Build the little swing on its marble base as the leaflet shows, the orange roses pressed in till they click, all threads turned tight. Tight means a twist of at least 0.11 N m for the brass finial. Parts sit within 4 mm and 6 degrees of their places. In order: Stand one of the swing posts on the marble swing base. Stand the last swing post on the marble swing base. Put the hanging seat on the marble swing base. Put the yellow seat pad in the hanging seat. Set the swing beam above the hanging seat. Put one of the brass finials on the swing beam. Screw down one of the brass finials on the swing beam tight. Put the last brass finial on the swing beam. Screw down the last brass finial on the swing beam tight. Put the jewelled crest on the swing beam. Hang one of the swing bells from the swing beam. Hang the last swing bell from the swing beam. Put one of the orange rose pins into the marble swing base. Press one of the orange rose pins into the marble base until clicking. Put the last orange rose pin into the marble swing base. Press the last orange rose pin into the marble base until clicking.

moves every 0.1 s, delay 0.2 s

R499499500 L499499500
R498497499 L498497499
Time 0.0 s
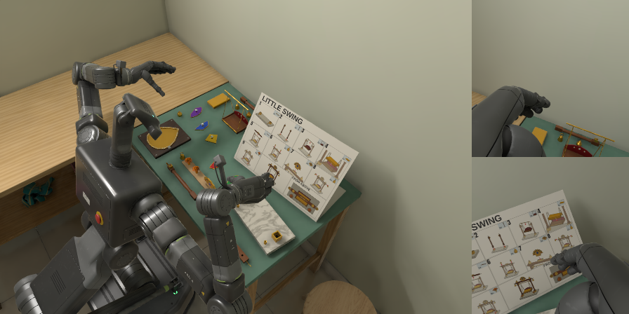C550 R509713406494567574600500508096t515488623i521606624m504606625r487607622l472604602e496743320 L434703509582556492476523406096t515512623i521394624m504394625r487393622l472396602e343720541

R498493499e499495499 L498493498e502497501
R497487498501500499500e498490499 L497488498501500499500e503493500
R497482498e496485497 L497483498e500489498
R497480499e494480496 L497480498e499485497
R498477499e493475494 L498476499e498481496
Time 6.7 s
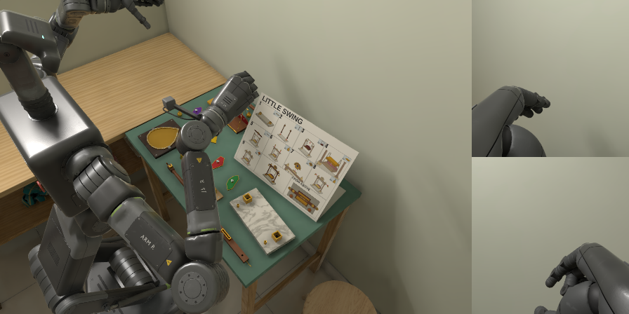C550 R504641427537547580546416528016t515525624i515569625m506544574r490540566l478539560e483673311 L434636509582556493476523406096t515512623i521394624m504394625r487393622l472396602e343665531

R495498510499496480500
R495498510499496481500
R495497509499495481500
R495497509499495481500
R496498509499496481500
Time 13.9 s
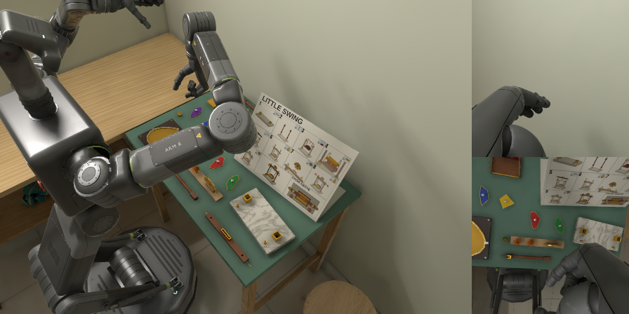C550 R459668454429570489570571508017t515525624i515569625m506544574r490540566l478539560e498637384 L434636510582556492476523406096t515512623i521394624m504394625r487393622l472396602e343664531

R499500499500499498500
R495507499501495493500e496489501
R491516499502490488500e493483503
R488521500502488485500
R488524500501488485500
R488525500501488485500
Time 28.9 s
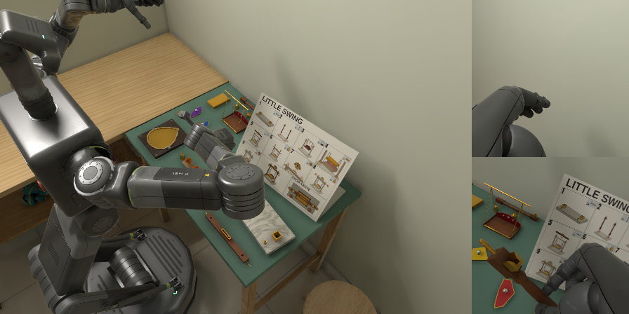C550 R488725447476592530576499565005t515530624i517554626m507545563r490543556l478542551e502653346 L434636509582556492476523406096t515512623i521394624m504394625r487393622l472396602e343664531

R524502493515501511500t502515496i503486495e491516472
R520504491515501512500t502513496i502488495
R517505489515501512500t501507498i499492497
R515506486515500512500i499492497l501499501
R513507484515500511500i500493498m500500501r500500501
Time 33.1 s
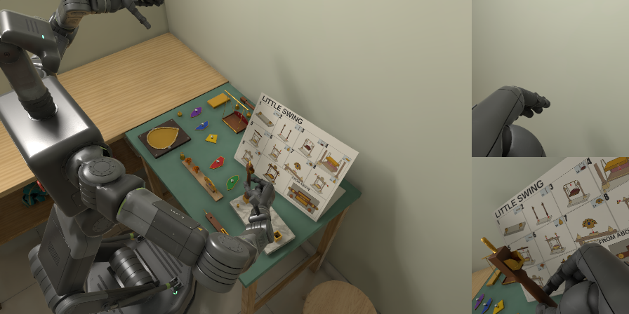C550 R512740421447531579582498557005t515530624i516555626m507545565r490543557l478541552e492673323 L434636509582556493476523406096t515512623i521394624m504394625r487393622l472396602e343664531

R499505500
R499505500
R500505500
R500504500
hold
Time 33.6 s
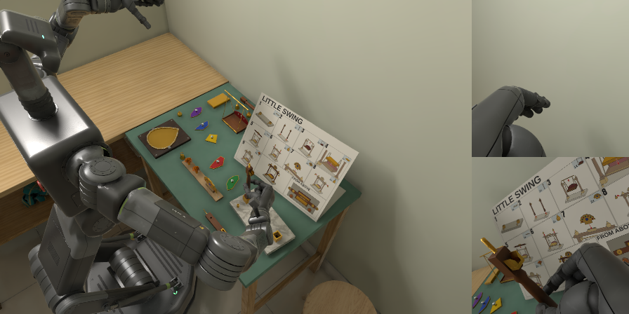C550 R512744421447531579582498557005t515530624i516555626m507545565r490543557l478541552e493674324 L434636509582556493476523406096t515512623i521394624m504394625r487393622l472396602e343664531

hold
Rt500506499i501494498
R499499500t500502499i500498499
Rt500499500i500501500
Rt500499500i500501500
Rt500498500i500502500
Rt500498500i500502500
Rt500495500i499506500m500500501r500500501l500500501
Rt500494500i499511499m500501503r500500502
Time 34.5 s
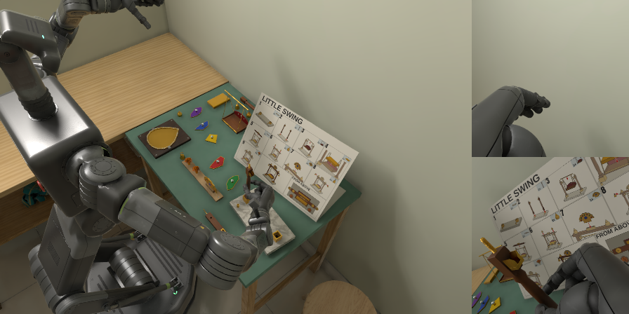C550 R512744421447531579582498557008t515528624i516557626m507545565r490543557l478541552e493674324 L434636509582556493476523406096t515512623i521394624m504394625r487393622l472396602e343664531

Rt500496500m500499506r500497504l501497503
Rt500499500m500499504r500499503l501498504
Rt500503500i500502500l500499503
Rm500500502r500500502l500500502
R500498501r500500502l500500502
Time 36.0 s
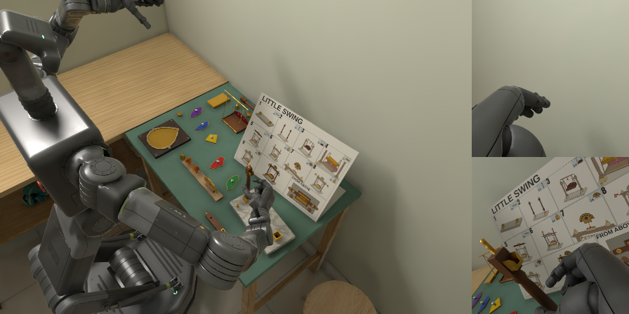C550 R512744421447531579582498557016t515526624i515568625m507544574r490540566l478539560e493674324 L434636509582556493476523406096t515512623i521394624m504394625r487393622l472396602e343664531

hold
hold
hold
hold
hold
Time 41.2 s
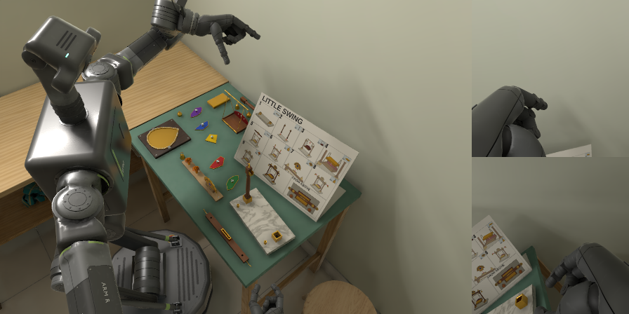C550 R520740331498531595600498503016t515526624i515568625m507544574r490540566l478539560e447671270 L503636460565556449428523434070t515511623i516396624m506456574r490460567l479461561e437664528

L481507526503499509500t500487500i500514500
L478502534505498511500t499488500i499513500
L478496542507498513500t499486500i499513500
L484491549509498515500t500486500i500513500
L493490552510498515500t500489500i500512500
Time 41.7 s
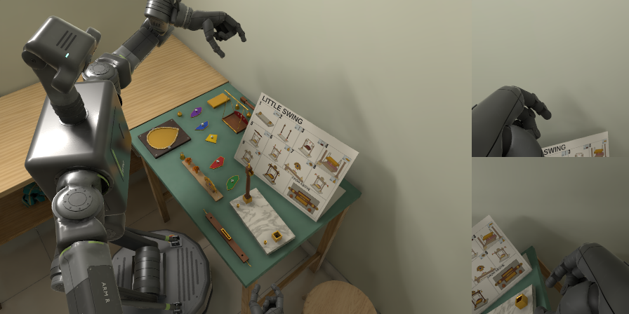C550 R520740331498531595600498503016t515526624i515568625m507544574r490540566l478539560e447671270 L494639473558568455427517433040t515492624i515417625m506456574r490460566l479461559e424662534

Re500501500 L503496552511498515500t500491500i500510500e493490502
L512504552511498515500t500492500i500505500e492490501
L518514549511498513500t500501500i500502500e495495501
L521523545511499512500t501490498i501513497m500500498r500500499l500500499
L522531540510500511500t501498500i500502500m500501500r500499500l500500501
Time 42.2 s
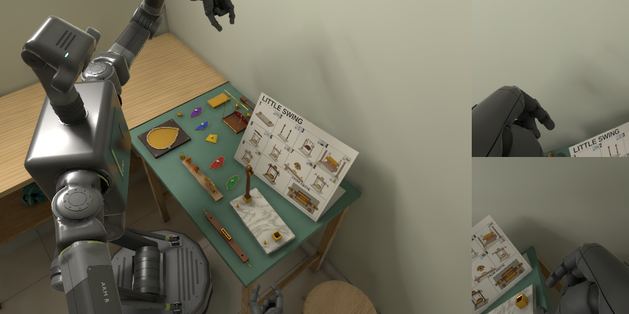C550 R520740331498531595600498503016t515526624i515568625m507544574r490540566l478539560e447671270 L492638501537588470426508433017t515476624i515431625m506456574r490460566l479461559e419658535

L522537534508500509500t501491498i501507498m500500499r500500499l500500499
L521541530508500507500t500502501i499494501m500500501r500500501l500500501
L520544527507501507500i499496501
L518546524506501506500t499503501
L517547522506501506500t500501500
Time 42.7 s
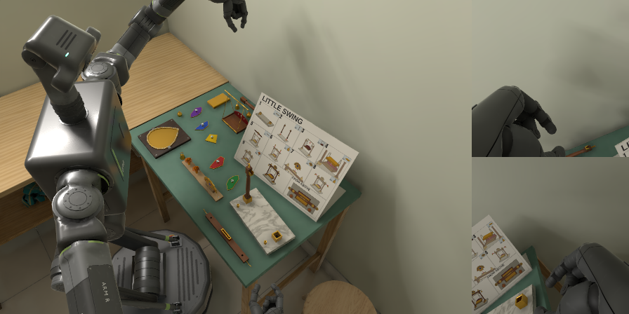C550 R520740331498531595600498503016t515526624i515568625m507544574r490540566l478539560e447671270 L503657521520597485424505435010t515471624i516436624m506456574r490460566l479461559e418663536

L515549520505500505500
R500499500 L514550517504500504500
L511552515504501504500
L509552512503501503500
L507554509502500502500
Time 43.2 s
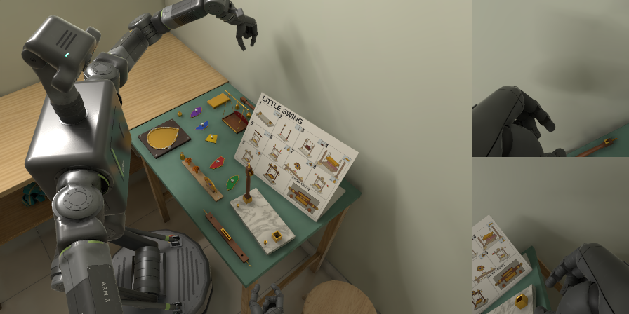C550 R521739331498531595600498503016t515526624i515568625m507544574r490540566l478539560e447671270 L511687533508599494423502436013t515473624i515433625m506456574r490460566l479461560e416669536

L506555507502500502500
L504554506502501502500
L504555505
L504555505501500501500
L504555505502500501500
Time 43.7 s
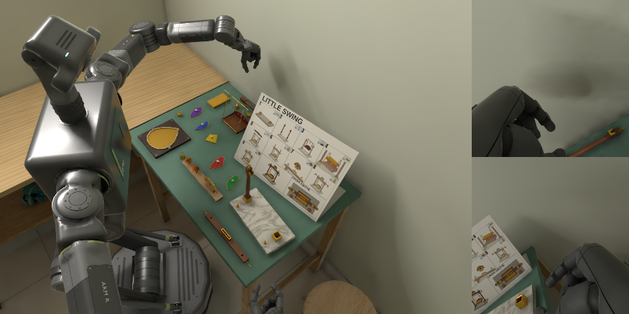C550 R521739331498531595600498503016t515526624i515568625m507544574r490540566l478539560e447671270 L514713537504600497422501437013t515473624i515433625m506456574r490460566l479461560e415676535

L504551505502500501500e507513496
L503548504501500501500
L503542504501500501500
L502538503501500501500
L502532504
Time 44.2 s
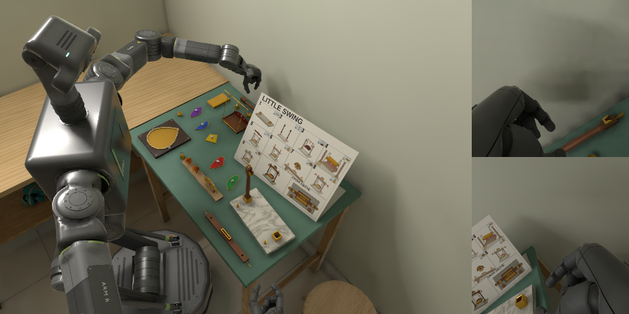C550 R521739331498531595600498503016t515526624i515568625m507544574r490540566l478539560e447671270 L516741540502600498422500438013t515473624i515433625m506456574r490460566l479461560e418684533

L502526503501501500500
L502520502
L501515501501500501500
L500509501
L499503500500500500500
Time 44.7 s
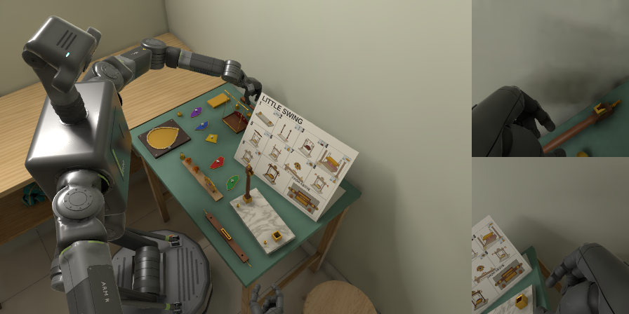C550 R521739331498531595600498503016t515526624i515568625m507544574r490540566l478539560e447671270 L517756541500600500421500438013t515473624i515433625m506456574r490460566l479461560e421690530

hold
hold
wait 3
L500498501
hold
hold
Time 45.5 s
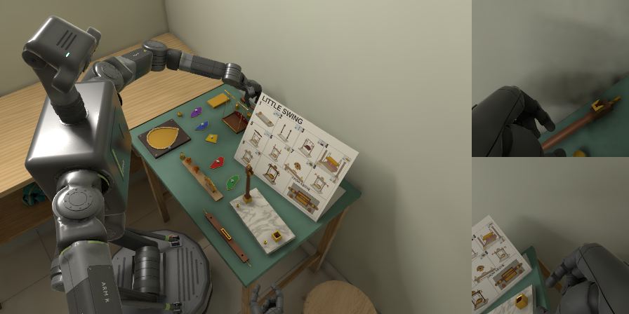C550 R521740331498531595600498503016t515526624i515568625m507544574r490540566l478539560e447671270 L517758541500600500421500438013t515473624i515433625m506456574r490460566l479461560e421690530

hold
L505506499
L510513499
L514519497
L515522498
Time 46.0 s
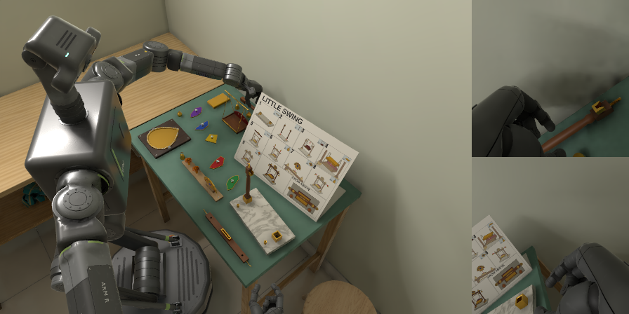C550 R520739331498531595600498503016t515526624i515568625m507544574r490540566l478539560e447671270 L520762541500600500421500438013t515473624i515433625m506456574r490460566l479461560e423692529

L512522498
L507519500
L502515500
L500511500e504502497
L500505500
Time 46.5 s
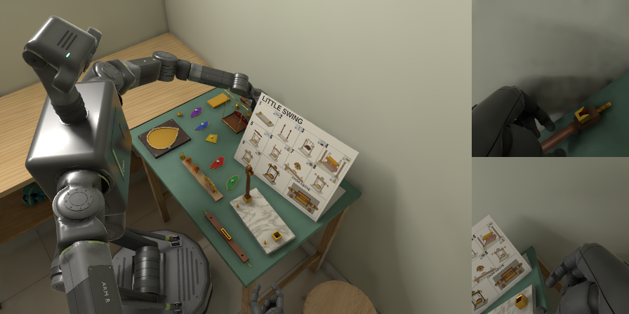C550 R521740331498531595600498503016t515526624i515568625m507544574r490540566l478539560e447671270 L525771541500600500421500438013t515473624i515433625m506456574r490460566l479461560e430698523

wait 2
Lt500498500i500503500
Lt500496500i500505500
Lt500496500
L499500500t500496500i501506500
Lt500497500i501506500
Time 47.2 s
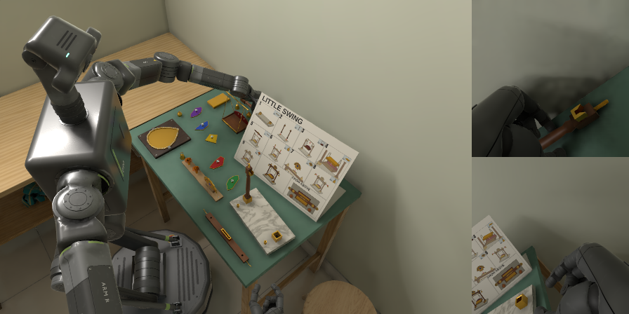C550 R521740331498531595600498503016t515526624i515568625m507544574r490540566l478539560e447671270 L525773541500600500421500438008t515470624i515437626m506457574r490460566l479461560e431698523

Lt500497500i501506500
Lt500497500i501506499
Lt500501500i500503499
Lt500494498i501507497m500500499r500500499l500500499
Lt501488496i502512495m500500497r500500497l501500497
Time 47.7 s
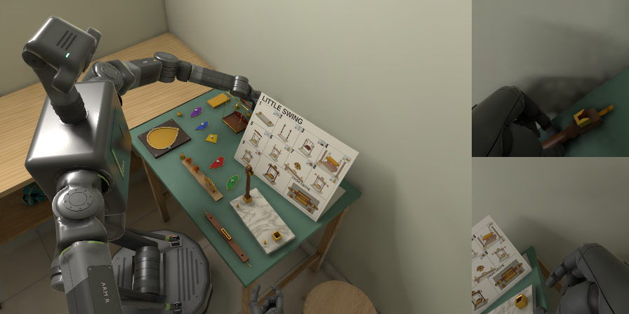C550 R521740331498531595600498503016t515526624i515568625m507544574r490540566l478539560e447671270 L525773541500600500421500438004t515468624i516442626m506457574r490460566l479461560e431698523

Lt502484495i503515495
Lm500500497r500500497l501499497
Lt501485495i502514495m500500497r500500497l501499497
Lm500500497r500500497
Lm500500497r500500497l500500498
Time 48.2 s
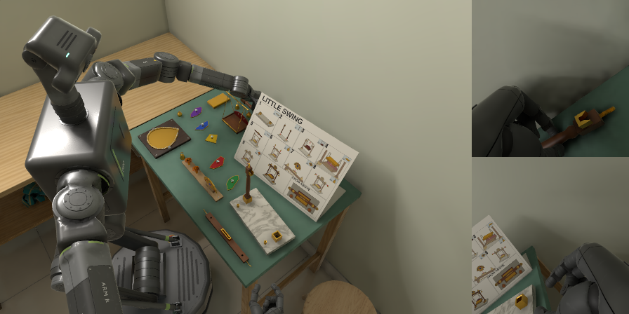C550 R521740331498531595600498503016t515526624i515568625m507544574r490540566l478539560e447671270 L525773541500600500421500438002t515467624i517444625m506456571r490460563l479461557e431698523

Lt502485495m500500497r500500497l500500498
L500496501
L499491502m500500497r500499497l500499498
L498485503
L496482504m500500497l500499498
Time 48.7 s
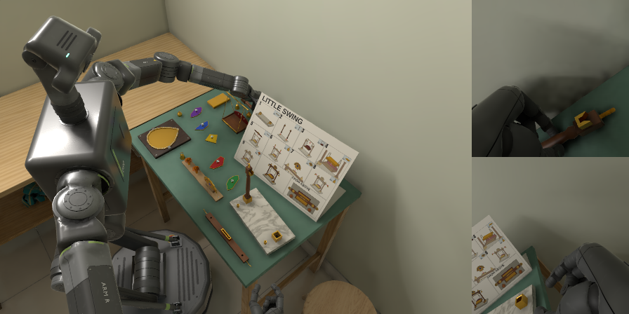C550 R521740331498531595600498503016t515526624i515568625m507544574r490540566l478539560e447671270 L525771541500600500421500438002t515467624i516444625m506456566r490460558l479460553e430697524

L495482504
L495483503m500499498r499499499l500499499
L495486502
L496490501
L497494501r500498499
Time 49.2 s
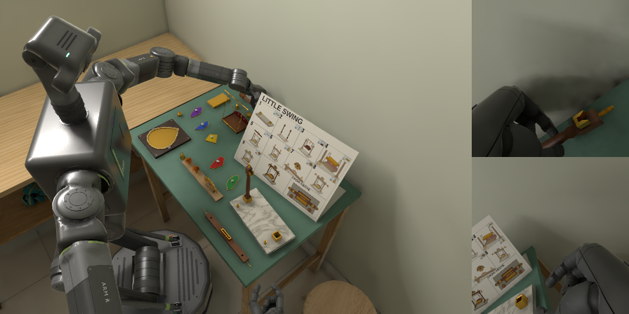C550 R521739331498531595600498503016t515526624i515568625m507544574r490540566l478539560e447671270 L523764542500600500421500438002t515467624i516444625m506455563r490459557l478459551e427693527

hold
L500499500
hold
L500498500
L499491498
L498481497499501499500
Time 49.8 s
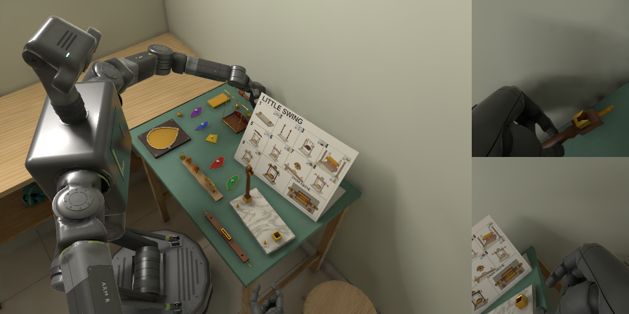C550 R521740331498531595600498503016t515526624i515568625m507544574r490540566l478539560e447671270 L522762543500600500421500438002t515467624i516444625m506455563r490457556l478458551e426692527

L497472495498502499500
L496464494497503499500
L496456491497503499500
L495450491497504499500
L495446490496504499500
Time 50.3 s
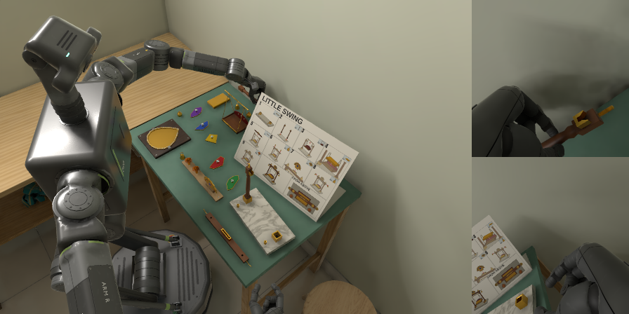C550 R521739331498531595600498503016t515526624i515568625m507544574r490540566l478539560e447671270 L521749540502600497420499441002t515467624i516444625m506455563r490457556l478458551e422686531

L495443489496504499500e490477508
L495445488495504499500
L494445487495505498500
L492448483494507497500
L490449479492508497500
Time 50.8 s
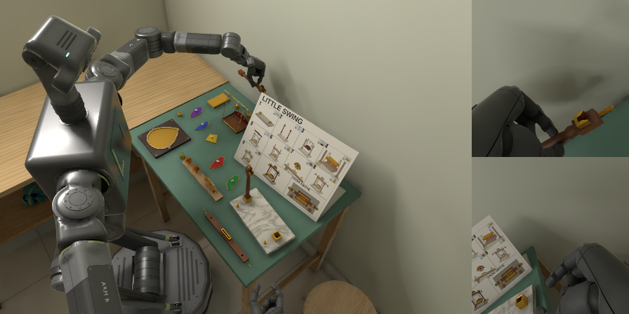C550 R521740331498531595600498503016t515526624i515568625m507544574r490540566l478539560e447671270 L518717533504599489415498448002t515467624i516444625m506455563r490457556l478458551e417676535

L489453473490509496500t503484495i502513495
L488455469489510495500
L487459466487510494500
L487462463486510493500
L486465461486511492500
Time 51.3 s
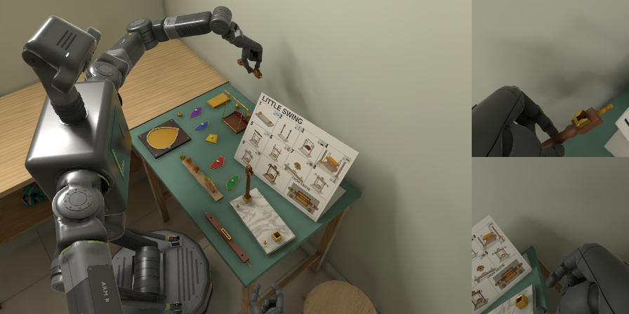C550 R521740331498531595600498503016t515526624i515568625m507544574r490540566l478539560e447671270 L513695519509596473408498461002t516467624i516444625m506455563r490457556l478458551e411670537

L487468459485511492500
L488472458485509492500
L489476457484508492500
L490480456484507491500
L491484454483507491500
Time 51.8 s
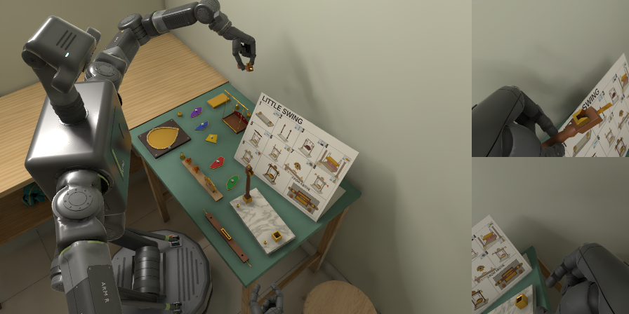C550 R520739331498531595600498503016t515526624i515568625m507544574r490540566l478539560e447671270 L507677496515584448402504479002t516467624i516443625m506455563r490457556l478458551e405668538

L493488452483506491500
L496492451483504491500
L499496449482502491500e505504499
L500499447482501492500
L502502449484499493500
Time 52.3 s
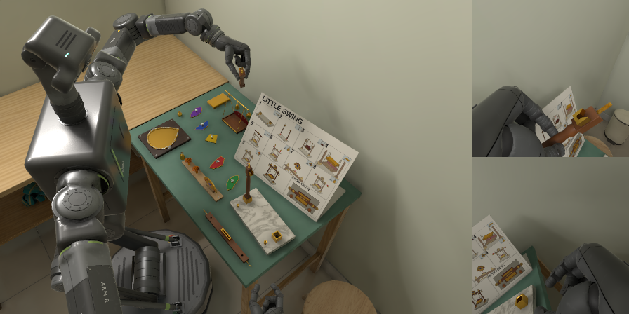C550 R520739331498531595600498503016t515526624i515568625m507544574r490540566l478539560e447671270 L504670467522558422403517485002t516467624i516443625m506455563r490457556l478458551e403669538

L504506451485499495500
L506509450485498496500e535547485
L509512450485496496500e539567473
L512514452486494497500e538576460
L513515452486494498500e535577447
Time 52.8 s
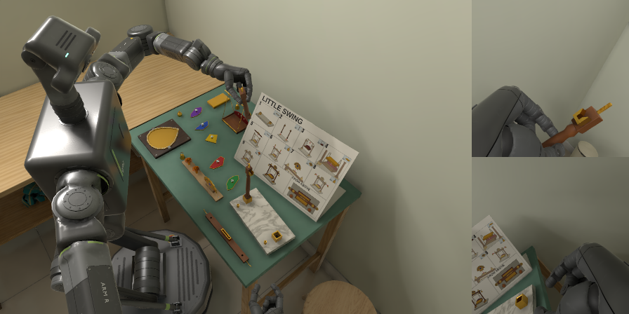C550 R520739331498531595600498503016t515526624i515568625m507544574r490540566l478539560e447671270 L507673439529532410405521477002t516467624i516443625m506455563r490457556l478458551e419689531

L515518451487493500500e529574436
L516521452489492502500e521564430
L517524452490493503500e513554428
L517527454491493503500e505545429
L517529457492493504500e498536431
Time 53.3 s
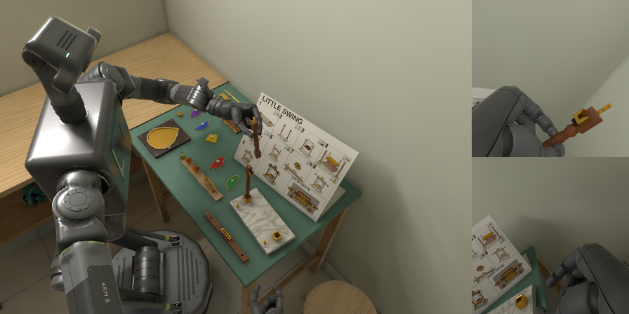C550 R521740331498531595600498503016t515526624i515568625m507544574r490540566l478539560e447671270 L515681415539513409408515463002t516467624i516443625m506455563r490457556l478458551e433724498

L516531460493493505500e495525440
L515537464495494505500t501485495e491519449
L513543470496496505500
L511545477497497504500
L509545482498497503500
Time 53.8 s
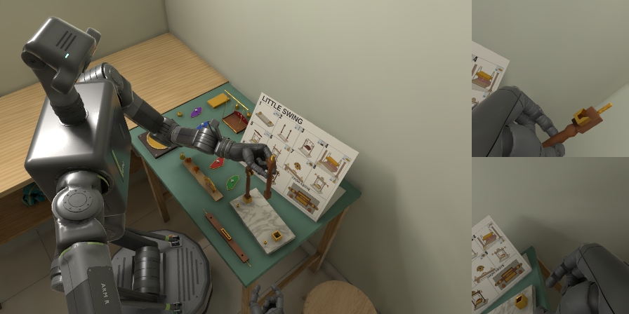C550 R521740331498531595600498503016t515526624i515568625m507544574r490540566l478539560e447671270 L525699394548505413412502452002t516467624i516443625m506455563r490457556l478458551e430738468

L508542487499498503500e485507475
L508537491499498503500e490504481
L509530497499499502500
L510525501499499501500
L510519503
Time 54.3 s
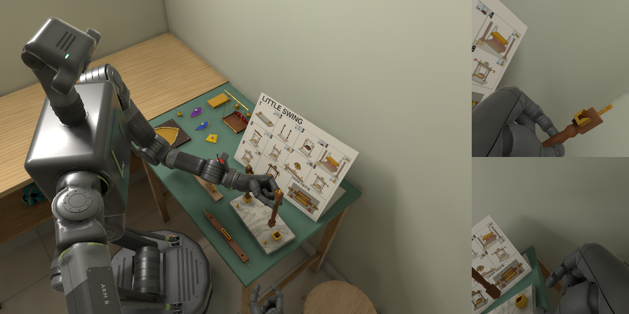C550 R520740331498531595600498503016t515526624i515568625m507544574r490540566l478539560e447671270 L530721385551505414414495448002t516467624i516443625m506455563r490457556l478458551e423741456

L508513504500500501500
L505507504500500501500
L502503503
hold
hold
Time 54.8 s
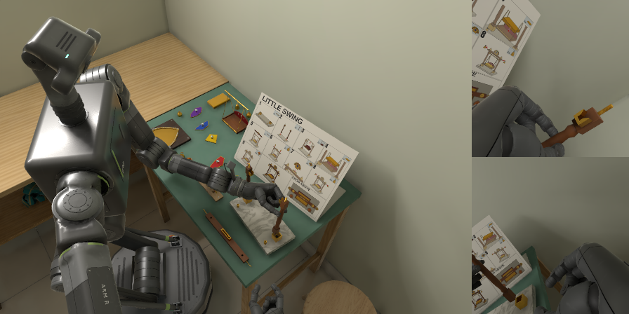C550 R521740331498531595600498503016t515526624i515568625m507544574r490540566l478539560e447671270 L534729386552505415415494448002t516467624i516443625m506455563r490457556l478458551e423741454

hold
L500499501500500499500
L500500501499500498500e499500498
L499502501499500497500e497500496
L499503500499500497500e495501494
L499502500498500497500e495501493
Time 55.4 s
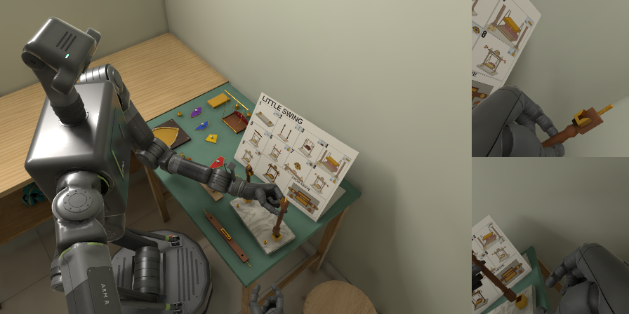C550 R521740331498531595600498503016t515526624i515568625m507544574r490540566l478539560e447671270 L534730386552503415415496448002t516467624i516443625m506455563r490457556l478458551e422741454

L499502500498500497500e495501493
L499502501e496501495
L499502501e498500498
L499502501500500499500
L500502501e500500500
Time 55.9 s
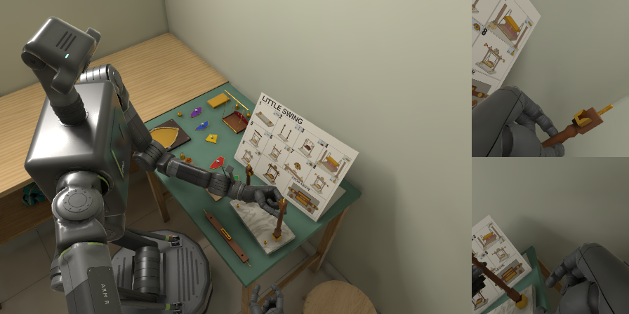C550 R521740331498531595600498503016t515526624i515568625m507544574r490540566l478539560e447671270 L534731386552499415415498448002t516467624i516443625m506455563r490457556l478458551e420742451

L500503501e502500502
L500502501
L500502501
L500504501
L500505501e499500498
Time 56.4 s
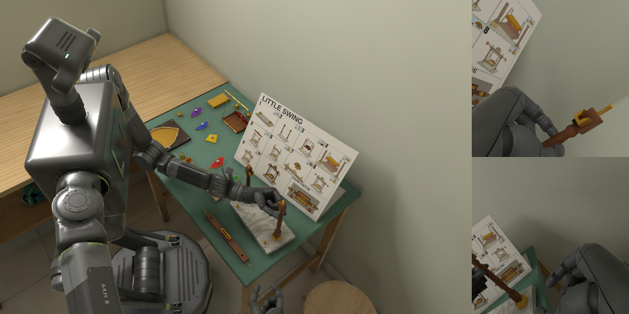C550 R521740331498531595600498503016t515526624i515568625m507544574r490540566l478539560e447671270 L534733386552499415414499448002t516467624i516443625m506455563r490457556l478458551e420742452

L499505501e499500499
L499505501e499500498
L500505501e498500496
L500505501e498500496
L500505501e498500496
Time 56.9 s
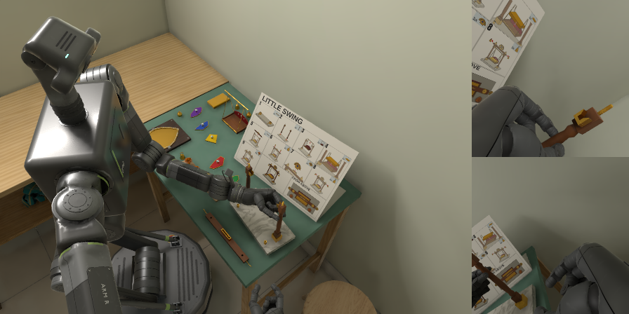C550 R521740331498531595600498503016t515526624i515568625m507544574r490540566l478539560e447671270 L534736386552499415414499448002t516467624i516443625m506455563r490457556l478458551e420742451

L499506501e498500495
Le498500496
L500501501
hold
Lt500484494i502513495
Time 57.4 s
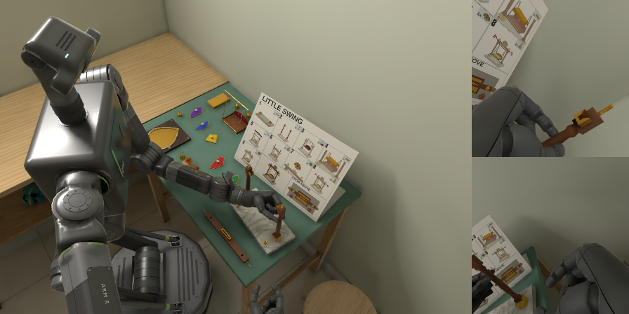C550 R520740331498531595600498503016t515526624i515568625m507544574r490540566l478539560e447671270 L534738386552499414414499448002t516467624i516443625m506455563r490457556l478458551e419742449

Lt500486495i502512496
Lt500494498i501505498
L500500501t500501500i500501500
Lt500501500i500499500
Lt500502500i500499500
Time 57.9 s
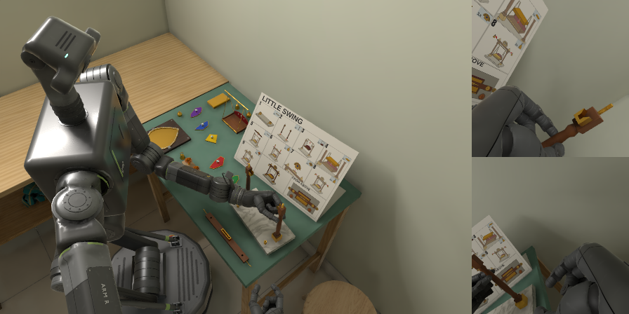C550 R520740331498531595600498503016t515526624i515568625m507544574r490540566l478539560e447671270 L534738386552499414414499448004t516467624i516442626m506455563r490457556l478458551e419742449

Lt500502500i500498500
Lt500504500i499496500
Lt500507500i499491499m500501505r500502504l500502504
Lt499504500m500501504l500501503
Lm500501508r500502507l501502506
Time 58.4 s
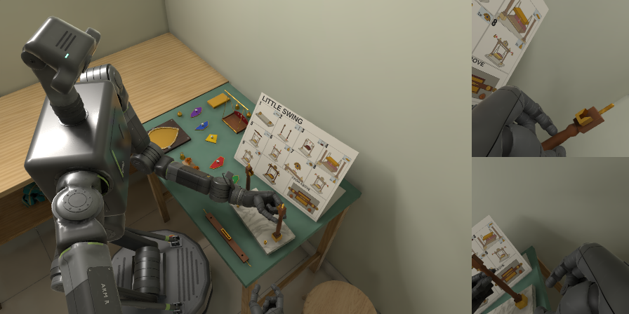C550 R521740331498531595600498503016t515526624i515568625m507544574r490540566l478539560e447671270 L534738386552499415415499448011t516472624i515438625m506455563r490457556l478459551e419742449

Li500498500m500500504r500500504l500500503
L500498501m500499504r500500502l500500503
Lm500500502r500500502l500500502e503500504
Lm500500502r500500502
Lm500500502
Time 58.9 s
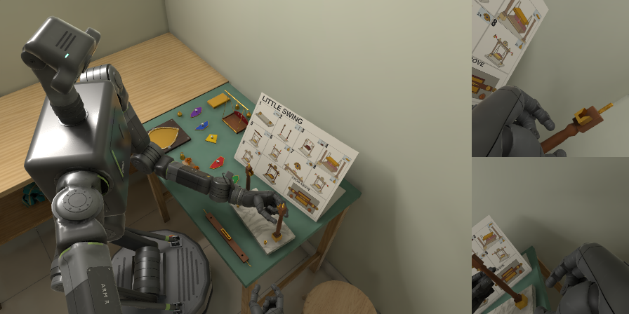C550 R520740331498531595600498503016t515526624i515568625m507544574r490540566l478539560e447671270 L534738386552499415415499448015t515474624i515432625m507456571r490459563l478460557e419742450

Lm500500502r500500502l501500501
hold
Lm500500502
Lr500501501l500501501
hold
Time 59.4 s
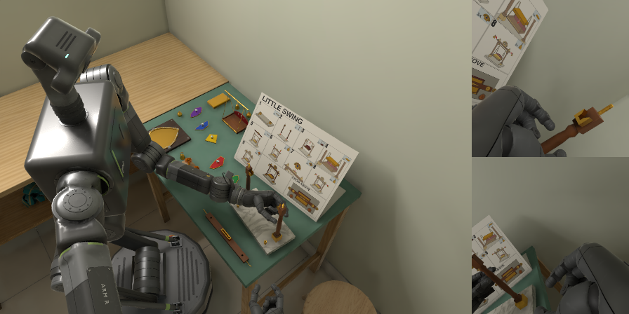C550 R521740331498531595600498503016t515526624i515568625m507544574r490540566l478539560e447671270 L534738386552499415415499448015t515474624i515432625m507456574r490459566l479460559e419742450

hold
hold
hold
L500497501
L500490501
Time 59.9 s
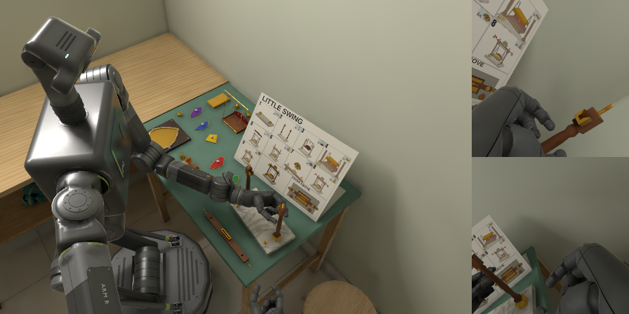C550 R521740331498531595600498503016t515526624i515568625m507544574r490540566l478539560e447671270 L534738386552499414414499448015t515474624i515432625m507456574r490460566l478461560e419742450

L500481502e514497522
L500471502e521494528
L500463502e525491528
L500455501e528488526
L499449502e530485524
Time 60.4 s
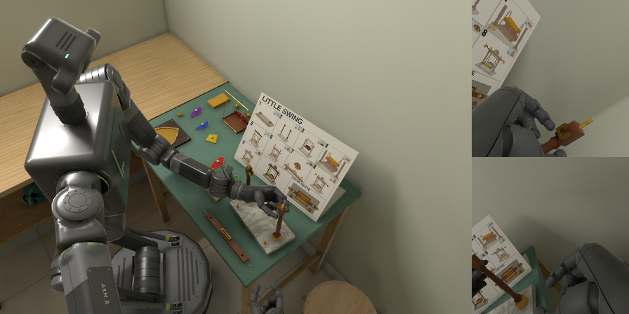C550 R521740331498531595600498503016t515526624i515568625m507544574r490540566l478539560e447671270 L534724386552499415415499448015t515474624i515432625m507456574r490460566l478461560e427740461

L496445505503502497500e533479529
L493449508505503495500e530477531
L495467507504502496500
hold
L499498501
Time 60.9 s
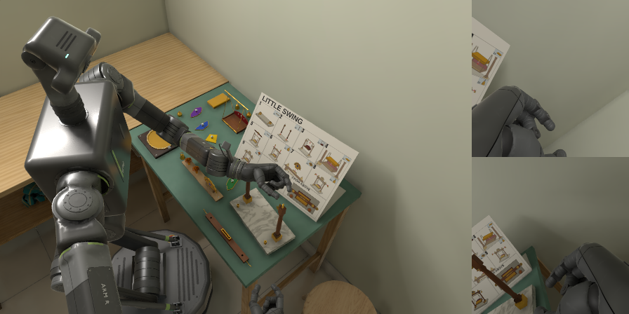C550 R521740331498531595600498503016t515526624i515568625m507544574r490540566l478539560e447671270 L532702389550501413413505450015t515474624i515432625m507456574r490460566l479461560e441730475

hold
Li500500501
Lt500504501i500494502m499500504
Lt500515502i500483502m499496521
Lt500528501i503472500m498474542
Lt500532498i506470498m497452545
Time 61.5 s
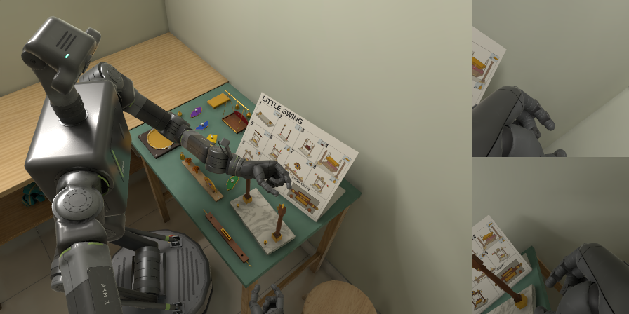C550 R521740331498531595600498503016t515526624i515568625m507544574r490540566l478539560e447671270 L532702389550501413413506450023t515479625i515425627m506457581r490460566l479461560e441730475

Lt500524497i507481498m499450529
Li506490498m503461510
Lm503479500
hold
L499497502t500494501i500502500m500501499
